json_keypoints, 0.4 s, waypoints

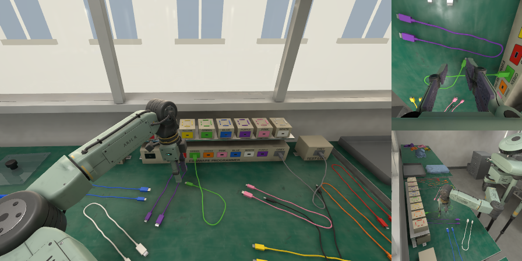R 680 193 90, 3 -16 -99, 99 17 0, 40. Base. Camera 243 22 568, 82 21 -54, 25 -97 0
{"arm": {"points": [677.1, 212.5, 208.8, 650.7, 188.4, 90.4, 710.0, 198.6, 90.3]}, "base": [0.0, 0.0, 0.000]}

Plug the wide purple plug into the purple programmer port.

{"arm": {"points": [656.9, 216.0, 204.9, 621.2, 216.8, 86.5, 671.9, 184.4, 86.3]}}
